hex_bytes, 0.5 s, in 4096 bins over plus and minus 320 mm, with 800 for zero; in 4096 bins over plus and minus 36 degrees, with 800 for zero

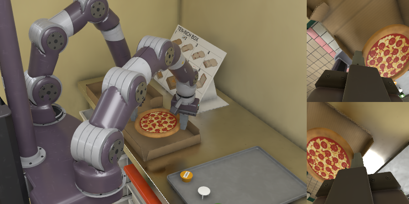R 111 802 1238, -1 99 15, 95 5 -32, 0. L -79 803 1299, 9 99 11, 95 -5 -32, 0. Base. Camera 1788, 0 49 87, 100 0 0

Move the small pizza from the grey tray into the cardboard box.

8047FA801800800800FFF8047F8804800800800FFF88CB5C759
